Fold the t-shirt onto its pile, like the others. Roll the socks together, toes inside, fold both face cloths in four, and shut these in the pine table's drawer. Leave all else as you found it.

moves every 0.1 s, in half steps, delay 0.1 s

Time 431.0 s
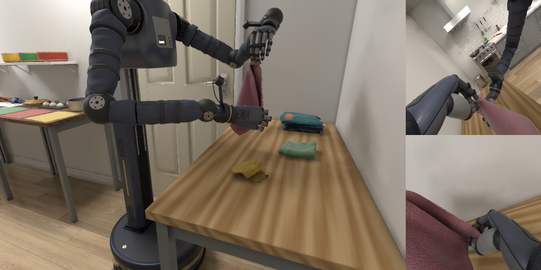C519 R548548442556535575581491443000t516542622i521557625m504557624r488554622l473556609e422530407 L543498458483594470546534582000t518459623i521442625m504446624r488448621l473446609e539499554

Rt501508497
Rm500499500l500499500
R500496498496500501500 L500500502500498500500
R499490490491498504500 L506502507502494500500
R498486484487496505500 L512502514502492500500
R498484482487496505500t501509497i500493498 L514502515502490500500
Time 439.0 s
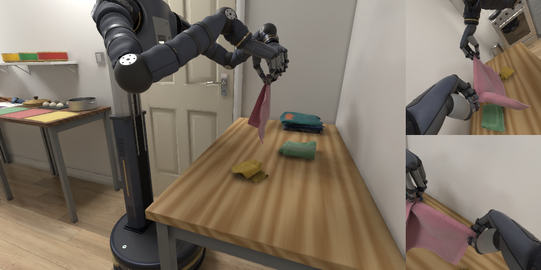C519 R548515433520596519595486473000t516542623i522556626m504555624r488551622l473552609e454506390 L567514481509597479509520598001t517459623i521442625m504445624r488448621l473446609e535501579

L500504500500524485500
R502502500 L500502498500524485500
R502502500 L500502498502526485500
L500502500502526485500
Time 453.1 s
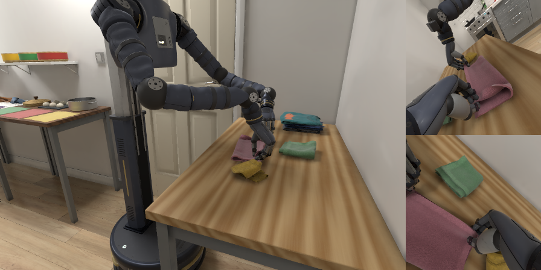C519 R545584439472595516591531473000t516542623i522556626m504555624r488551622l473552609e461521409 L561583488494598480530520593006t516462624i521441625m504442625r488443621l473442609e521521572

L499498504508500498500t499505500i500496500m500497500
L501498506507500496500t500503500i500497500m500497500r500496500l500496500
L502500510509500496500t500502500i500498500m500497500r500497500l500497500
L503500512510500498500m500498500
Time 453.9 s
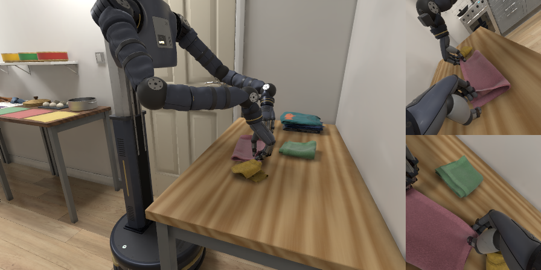C519 R545583439472595516591531473000t516542623i522556626m504555624r488551622l473552609e461521409 L562583492498600494531507595023t515472624i521434625m504434625r488434621l473432609e523518574

L503498514506500499500e506490509
L503498514e506490509
L505498513502500500500
L505498513502500500500
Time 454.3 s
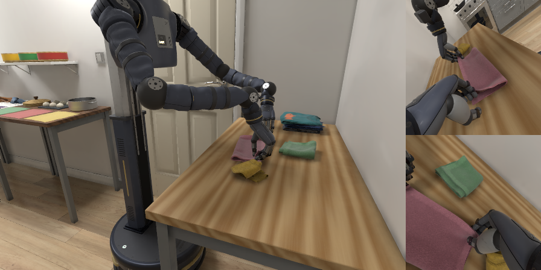C519 R545583439472595516591531473000t516542623i522556626m504555624r488551622l473552609e461521409 L563583495499600498531502595023t515472624i521434625m504434625r488433621l473431609e524516576

L505498511503500497500
L502498508
L500500502500500500500
hold
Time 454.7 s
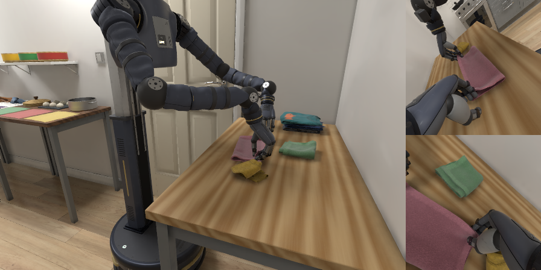C519 R545584439472595516591531473000t516542623i522556626m504555624r488551622l473552609e461521409 L564582498501600500531500595023t515472624i521434625m504434625r488433621l473431609e524516577

L500500500
R500500498498500499500 L498498500
R500498500497498495500t500508497i499494498m501499500r500501500l500502500 L499492502498498500500
R502496500496498493500t500499500i499500499m500503501r500506500l499506500 L498486507496494501500
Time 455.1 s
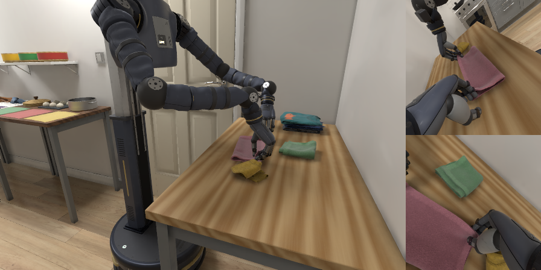C519 R545583439473595515591530473000t516542623i522556626m504555624r488551622l473552609e461521409 L564582498500600500531500595023t515472624i521434625m504434625r488433621l473431609e524516577

R504496499496500491500t499493501i500503500m500504501r500508500l500505500 L498484507496494501500
R504498499495500489500t499492501i500504500m500505501r500508500l500507500 L498484507497494503500
R503498497493498489500t500490501i500506500m500506500r500507500l500507500 L497484505495492503500
R503498497493498489500t500495500i500504500m500503500r500504500l500506500 L500484506496492501500
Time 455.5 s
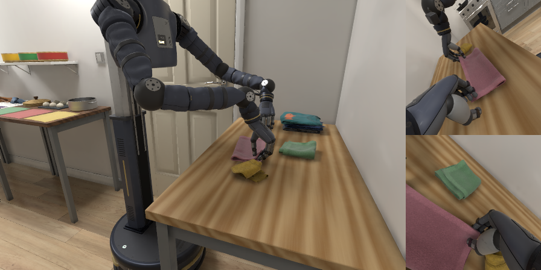C519 R546583439479597512594523473007t515537624i521558625m504558625r488558621l473558609e459522408 L564579499499600497527503596023t515472624i521434625m504434625r488433621l473431609e523515581

R504498499495500489500t500495500i500505500m500505500r500505500l500506500 L500484506496494501500
R504498499496500491500t500497500l500505500 L497482505496492501500
R504494499496498491500t500497500i500503500r500504500 L493484506496484501500
R504490499496498491500t500497500i500502500m500503500r500503500l500503500 L494486508496476501500
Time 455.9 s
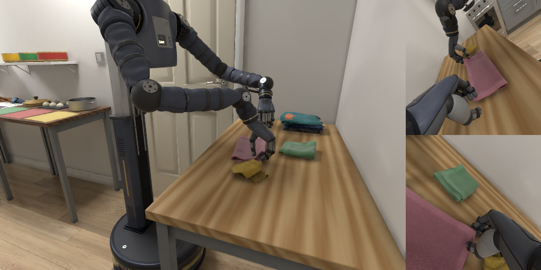C519 R547583438487599507595515473019t515530624i521564625m504564625r488564621l473566609e457522408 L563575500499600494521506598023t515472624i521434625m504434625r488433621l473431609e522515585

R504488499496498491500t500498500m500502500 L492486508498472500500
R504486501494498491500t500498500i500502500m500502500r500502500l500502500 L491486506498472500500
R504488501494498493500 L491486506498472499500
R504488499496498493500t500498500i500502500m500502500r500502500l500502500 L491486506498472499500
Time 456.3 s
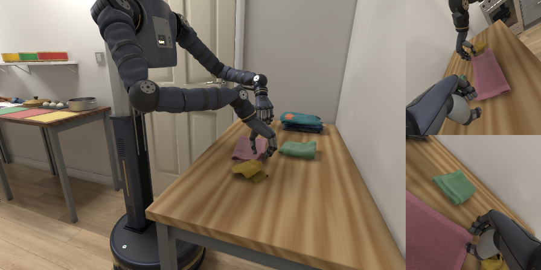C519 R549580438494600503596507474024t515527624i521566625m504567625r488567621l473569609e455523407 L562572501500600492501508600023t515472624i521434625m504434625r488433621l473431609e518514592

R504488499496496491500 L491486506498472500500
R504490499496496493500 L493486506498474500500
R502494500 L495492503498484500500
R500498500500500498500
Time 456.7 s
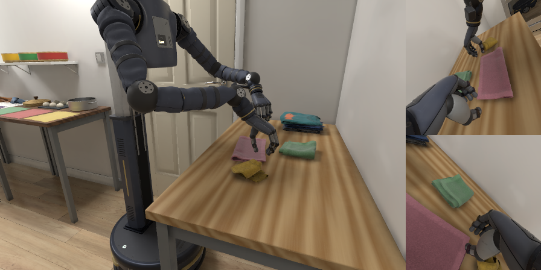C519 R550578437499600500597501476027t515526624i521568625m504568625r488569622l473570609e454523406 L560569503502600490480510597023t515472624i521434625m504434625r488433621l473431609e514514598

hold
hold
R496498501500486500500i500501500 L501496506500484498500
R491494504501470498500t500499500r500501500l500501500 L502494510500470498500
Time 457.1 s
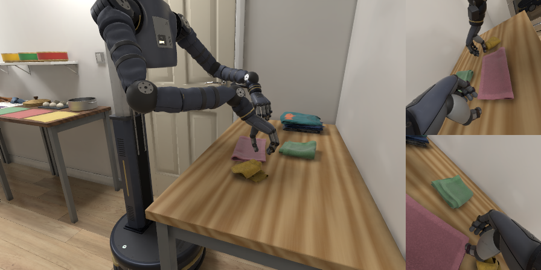C519 R550577437500600500597500476027t515526624i521568625m504568625r488569622l473571609e454523406 L560569503502599490478510597023t515472624i521434625m504434625r488433621l473431609e514514598

R488492503501464496500 L503492512498466499500
R488494503501464496500m500501500 L503492512498466499500
R488494503501464498500 L503492512497466497500
R488494503501466498500t500499500i500501500l499501500e498472468 L503492512497466497500
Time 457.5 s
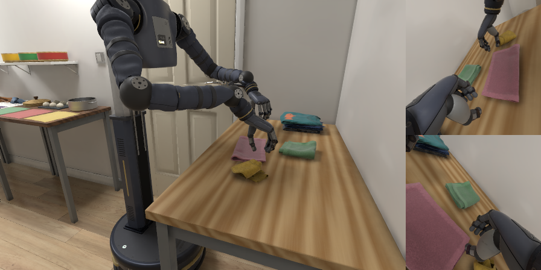C519 R548576438503600500600497501029t514525624i521569625m504569625r488570622l473571609e451519400 L561567505506599489455512589023t515472624i521434625m504434625r488433621l473431609e509516601

R489494505501466498500 L503494512498466499500
R489494505501464498500m500501500r500501500 L505494511498466499500
R488494503501464498500 L505492511500466498500
R490496502501464498500t501499500l500501500 L503492512500466498500
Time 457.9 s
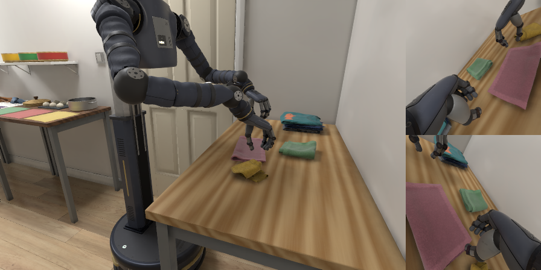C519 R545575439504600502596495528030t514524624i521570625m504570625r488570622l472572609e451513394 L562566508510599489434515574023t515472624i521434625m504434625r488433621l473431609e501521601

R491496504501464498500 L505492511497466497500
R488494503501466498500 L505492513497466497500
R488500503501466498500 L507494521500472498500e478514493
R488506503502464500500 L507496529500478498500
